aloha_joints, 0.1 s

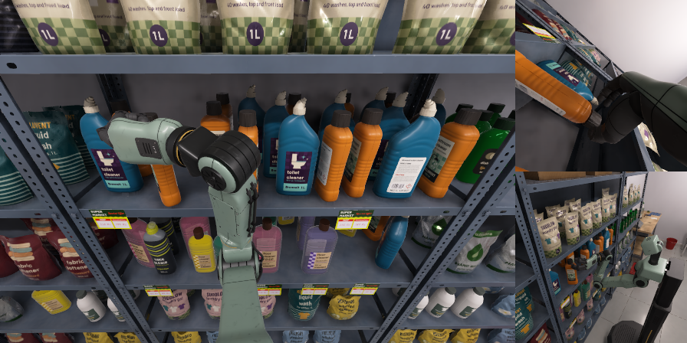R joints -8 57 140 52 -99 -78, 543 238 1363, 93 37 4, -37 93 0, 63, tips 19 15 149, 31 97 150, 8 97 150, -13 48 79. Torso joints 509. Base. Head 0 31. Camera 120 0 1513, 85 0 -52, 0 -100 0
[-0.132, 0.996, 2.450, 0.909, -1.724, -1.356, 0.54, 0.019, 0.015, 0.149, 0.031, 0.097, 0.150, 0.008, 0.097, 0.150, -0.013, 0.048, 0.079, 0.509, 0.000, 0.000, 0.000, 0.000, 0.550]

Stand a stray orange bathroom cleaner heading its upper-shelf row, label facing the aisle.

[-0.204, 1.002, 2.470, 0.750, -1.780, -1.372, 0.54, 0.019, 0.015, 0.149, 0.031, 0.097, 0.150, 0.008, 0.097, 0.150, -0.013, 0.048, 0.079, 0.509, 0.000, 0.000, 0.000, -0.001, 0.550]
